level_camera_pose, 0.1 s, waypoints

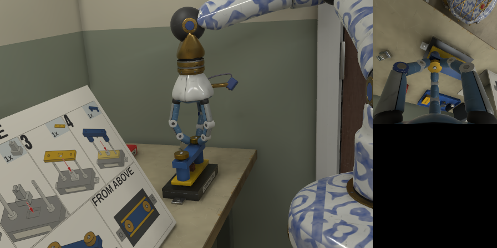R -1 312 937, 0 100 0, -38 0 -93, 22, tips 0 -19 145, 16 10 145, -17 9 145. Base. Camera 408, -2 29 96, 100 7 0
R500578484500600500462500407022t500500500i500500500m500500500 B500500500

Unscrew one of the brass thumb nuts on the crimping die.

R500578484500600500511500401008t500507497i492495496m509495496 B499500500
